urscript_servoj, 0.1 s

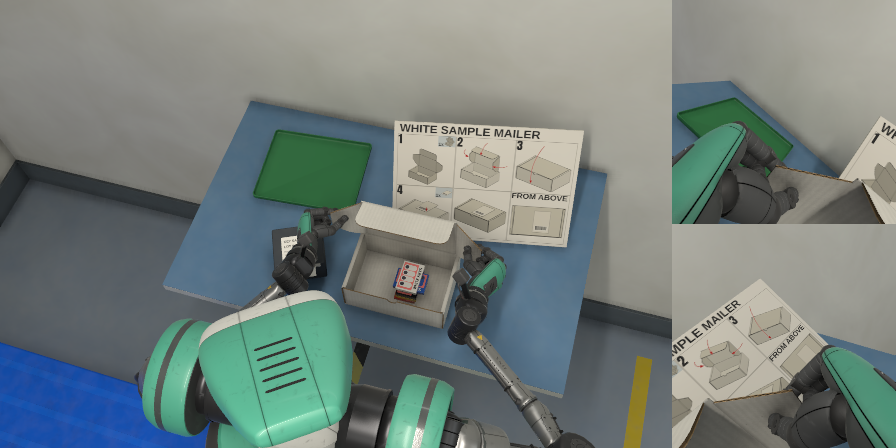R joints 16 56 -42 122 -19 -55 153, 527 -199 179, 75 53 -41, 58 -81 1, 0, tips 15 36 124, 17 51 125, 7 43 64, -9 41 57, -22 41 52. L joints 8 29 -32 118 -22 -51 128, 537 106 183, 70 -61 -38, -66 -75 0, 0, tips 15 -39 124, 17 -53 125, 7 -44 67, -10 -40 59, -21 -40 53. Torso joints 338. Base. Camera -325 -298 1716, 47 23 -85, 29 -95 -10
servoj([0.2734, 0.9847, -0.7315, 2.1292, -0.3318, -0.9543, 2.6729]) # right
rq_move(255) # right
set_thumb([0.015, 0.036, 0.124]) # right
set_index([0.017, 0.051, 0.125]) # right
set_middle([0.007, 0.043, 0.064]) # right
set_ring([-0.009, 0.041, 0.057]) # right
set_little([-0.022, 0.041, 0.052]) # right
servoj([0.1464, 0.5100, -0.5515, 2.0606, -0.3839, -0.8848, 2.2310]) # left
rq_move(255) # left
set_thumb([0.015, -0.039, 0.124]) # left
set_index([0.017, -0.053, 0.125]) # left
set_middle([0.007, -0.044, 0.067]) # left
set_ring([-0.010, -0.040, 0.059]) # left
set_little([-0.021, -0.040, 0.053]) # left
set_torso([0.338])
set_base([0.000, 0.000, 0.0000])

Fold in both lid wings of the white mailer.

servoj([0.2612, 0.8610, -0.7512, 2.1550, -0.4248, -1.1798, 2.6626]) # right
set_thumb([0.016, 0.048, 0.120]) # right
set_index([0.018, 0.041, 0.122]) # right
set_middle([0.007, 0.044, 0.062]) # right
set_ring([-0.010, 0.042, 0.056]) # right
set_little([-0.021, 0.041, 0.052]) # right
servoj([0.1035, 0.3740, -0.5732, 2.0632, -0.5994, -1.0149, 2.2890]) # left
set_thumb([0.016, -0.049, 0.120]) # left
set_index([0.018, -0.042, 0.121]) # left
set_middle([0.007, -0.043, 0.065]) # left
set_ring([-0.010, -0.041, 0.057]) # left
set_little([-0.021, -0.041, 0.052]) # left
set_base([0.000, 0.000, -0.0001])
